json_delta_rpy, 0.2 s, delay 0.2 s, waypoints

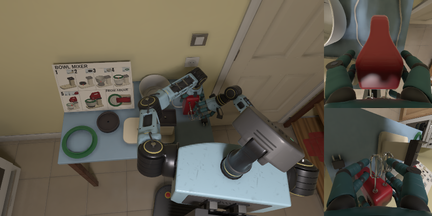R 455 34 167, -17 59 -79, -21 76 61, 36, tips 18 -26 131, 19 26 131, -19 25 131, -19 -29 131. L 566 82 144, 9 2 -100, 22 -98 1, 99, tips 19 58 131, 19 -58 132, -19 -57 131, -19 58 131. Base. Camera -142 207 1244, 49 2 -87, 12 -99 4

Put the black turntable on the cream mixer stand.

{"right": {"position": {"x": 2.7, "y": -18.3, "z": 22.3}, "rotation": {"roll": 0.0, "pitch": 0.4, "yaw": -0.3}, "thumb": {"thumb_x": 0.0, "thumb_y": -0.1, "thumb_z": -0.1}, "index": {"index_x": 0.0, "index_y": -0.3, "index_z": -0.1}, "middle": {"middle_x": 0.0, "middle_y": 1.2, "middle_z": -0.4}, "ring": {"ring_x": 0.0, "ring_y": 2.8, "ring_z": 0.0}}, "left": {"position": {"x": -1.7, "y": 0.1, "z": 28.2}, "rotation": {"roll": 0.1, "pitch": -0.1, "yaw": 0.3}, "thumb": {"thumb_x": 0.0, "thumb_y": 0.6, "thumb_z": 0.0}, "index": {"index_x": 0.0, "index_y": -0.3, "index_z": 0.1}, "middle": {"middle_x": 0.0, "middle_y": -0.4, "middle_z": 0.1}, "ring": {"ring_x": 0.0, "ring_y": -0.1, "ring_z": 0.2}}, "base": {"forward": 0.0, "left": 0.1, "turn_left": 0.0}}
